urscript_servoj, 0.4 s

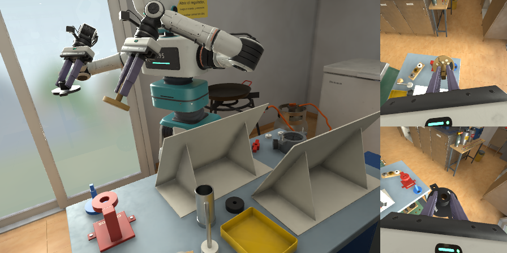R joints 71 50 -36 129 -117 99 47, 502 -197 373, 73 18 -66, 24 -97 0, 39. L joints 100 47 -66 115 -105 94 56, 525 172 387, 63 -10 -77, -16 -99 0, 17. Torso joints 385. Base. Camera 988 761 574, -73 -55 -41, -57 82 -8
servoj([1.2430, 0.8693, -0.6320, 2.2593, -2.0344, 1.7301, 0.8229]) # right
rq_move(177) # right
servoj([1.7378, 0.8134, -1.1498, 2.0049, -1.8272, 1.6469, 0.9702]) # left
rq_move(221) # left
set_torso([0.385])
set_base([0.000, 0.000, 0.0000])

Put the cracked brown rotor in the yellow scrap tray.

servoj([1.2432, 0.8698, -0.6313, 2.2603, -2.0341, 1.7304, 0.8233]) # right
rq_move(194) # right
servoj([1.7035, 0.9989, -1.0874, 1.8916, -1.6618, 1.6520, 0.6215]) # left
rq_move(231) # left
set_base([0.000, 0.000, -0.0002])
